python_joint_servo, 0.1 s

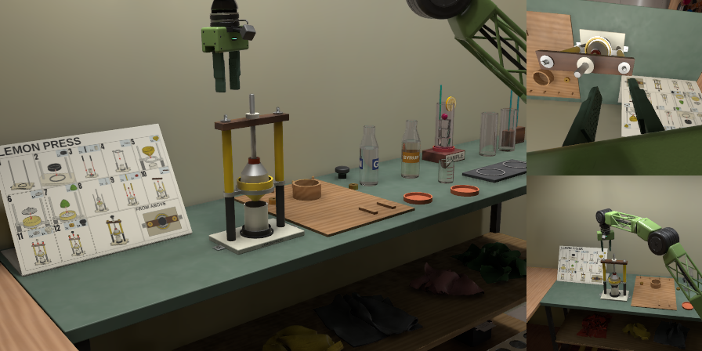R joints -11 43 48 0 89 -146, 1006 187 360, 0 0 -100, 38 92 0, 41. Torso joints 560. Base. Camera 626 1560 536, 21 -94 -25, -98 -21 -3
arm.servo_j([-0.194, 0.749, 0.838, 0.006, 1.558, -2.555])
arm.gripper.move(0.041)
torso.move(0.560)
base.move(0.000, 0.000, 0.000)

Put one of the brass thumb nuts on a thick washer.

arm.servo_j([-0.153, 0.721, 0.924, 0.006, 1.502, -2.595])
